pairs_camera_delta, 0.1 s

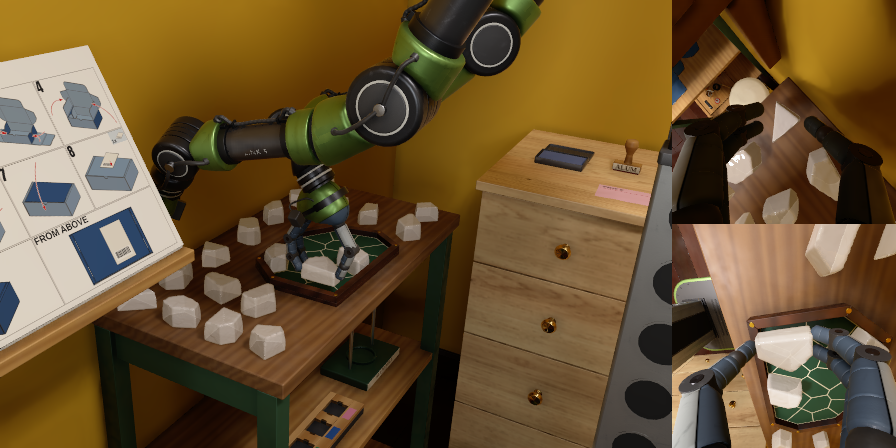R -26 71 1246, -4 91 42, -87 -24 43, 58, tips 0 -38 145, 12 37 147, -12 37 147. L -331 71 1188, -40 90 16, -23 -27 93, 44, tips 0 31 145, 12 -30 146, -12 -30 147. Base. Camera 641, 4 -91 -42

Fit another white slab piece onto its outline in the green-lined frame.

R: position x=+2 y=-1 z=+2 grip=-15 thumb thumb_x=+0 thumb_y=+10 thumb_z=-2 index index_x=+0 index_y=-9 index_z=-1 middle middle_x=+0 middle_y=-9 middle_z=-1 | L: position x=+1 y=-1 z=+0 thumb thumb_x=+0 thumb_y=-1 thumb_z=+0 index index_x=+0 index_y=+1 index_z=+0 middle middle_x=+0 middle_y=+1 middle_z=+0 | base forward=+0 left=+0 turn_left=+0.0
